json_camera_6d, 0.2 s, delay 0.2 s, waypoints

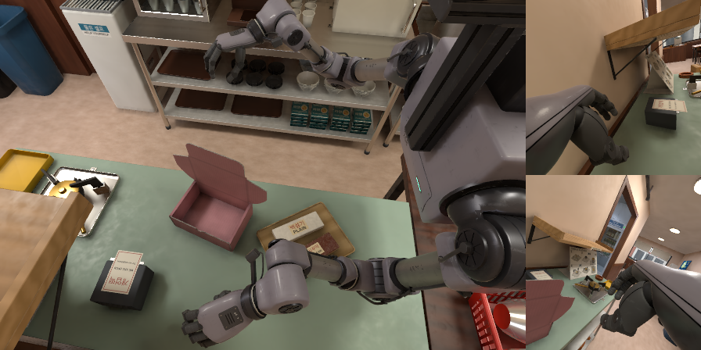R -119 -287 810, -38 74 56, -89 -11 -45, 34, tips 15 22 124, 23 71 125, 5 72 125, -13 73 122, -34 74 109. L -132 297 629, -46 32 83, 77 -32 55, 56, tips 15 -12 124, 24 -82 126, 5 -83 125, -14 -83 122, -36 -83 109. Base. Camera 885, 0 -56 -83
{"right": {"position": [-0.119, -0.287, 0.810], "rotation": [0.270, 0.666, -0.695, -0.886, -0.110, -0.450], "gripper": 0.034, "thumb": [0.015, 0.022, 0.124], "index": [0.023, 0.071, 0.125], "middle": [0.005, 0.072, 0.125], "ring": [-0.013, 0.073, 0.122], "little": [-0.034, 0.074, 0.109]}, "left": {"position": [-0.132, 0.297, 0.629], "rotation": [-0.439, -0.892, 0.104, 0.772, -0.315, 0.552], "gripper": 0.056, "thumb": [0.015, -0.012, 0.124], "index": [0.024, -0.082, 0.126], "middle": [0.005, -0.083, 0.125], "ring": [-0.014, -0.083, 0.122], "little": [-0.036, -0.083, 0.109]}, "base": [0.000, 0.000, 0.000]}

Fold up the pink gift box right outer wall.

{"right": {"position": [-0.118, -0.287, 0.809], "rotation": [0.270, 0.666, -0.695, -0.886, -0.110, -0.450], "gripper": 0.036, "thumb": [0.015, 0.021, 0.124], "index": [0.023, 0.072, 0.125], "middle": [0.005, 0.072, 0.125], "ring": [-0.013, 0.072, 0.122], "little": [-0.034, 0.073, 0.109]}, "left": {"position": [-0.132, 0.296, 0.630], "rotation": [-0.440, -0.892, 0.105, 0.771, -0.316, 0.553], "gripper": 0.055, "thumb": [0.015, -0.011, 0.124], "index": [0.024, -0.082, 0.126], "middle": [0.005, -0.082, 0.125], "ring": [-0.014, -0.083, 0.122], "little": [-0.036, -0.084, 0.109]}, "base": [-0.039, -0.055, 0.178]}
